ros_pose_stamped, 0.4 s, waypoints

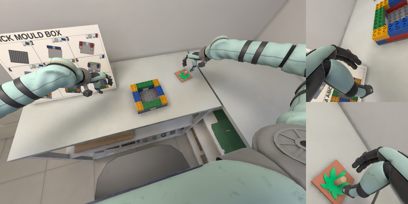R 549 -361 76, 0 0 -100, 95 31 0, 39, tips 12 14 105, 20 65 105, 5 65 105. L 505 99 87, 0 0 -100, -70 71 0, 46, tips 13 -10 104, 20 -69 105, 6 -68 106. Base. Head -15 53. Camera 140 -21 530, 46 -16 -87, -26 -96 4
right_pose: {position: {x: 0.5485, y: -0.3610, z: 0.0763}, orientation: {x: -0.587, y: -0.810, z: -0.001, w: 0.002}}
right_gripper: {position: 0.0386}
right_thumb: {thumb_x: 0.0124, thumb_y: 0.0136, thumb_z: 0.1046}
right_index: {index_x: 0.0202, index_y: 0.0648, index_z: 0.1050}
right_middle: {middle_x: 0.0054, middle_y: 0.0648, middle_z: 0.1052}
left_pose: {position: {x: 0.5050, y: 0.0988, z: 0.0867}, orientation: {x: 0.381, y: -0.925, z: 0.001, w: 0.000}}
left_gripper: {position: 0.0462}
left_thumb: {thumb_x: 0.0129, thumb_y: -0.0097, thumb_z: 0.1042}
left_index: {index_x: 0.0201, index_y: -0.0686, index_z: 0.1053}
left_middle: {middle_x: 0.0058, middle_y: -0.0684, middle_z: 0.1057}
base: {forward: 0.0000, left: 0.0000, turn_left: 0.000}
head: {pan: -0.270, tilt: 0.919}

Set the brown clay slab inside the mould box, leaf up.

right_pose: {position: {x: 0.5488, y: -0.3620, z: 0.0690}, orientation: {x: -0.585, y: -0.811, z: -0.002, w: 0.002}}
right_thumb: {thumb_x: 0.0123, thumb_y: 0.0132, thumb_z: 0.1050}
right_index: {index_x: 0.0202, index_y: 0.0643, index_z: 0.1050}
right_middle: {middle_x: 0.0055, middle_y: 0.0642, middle_z: 0.1053}
left_pose: {position: {x: 0.5049, y: 0.0990, z: 0.0867}, orientation: {x: 0.380, y: -0.925, z: 0.002, w: 0.001}}
left_gripper: {position: 0.0460}
left_thumb: {thumb_x: 0.0131, thumb_y: -0.0099, thumb_z: 0.1042}
left_index: {index_x: 0.0201, index_y: -0.0691, index_z: 0.1054}
left_middle: {middle_x: 0.0059, middle_y: -0.0690, middle_z: 0.1053}
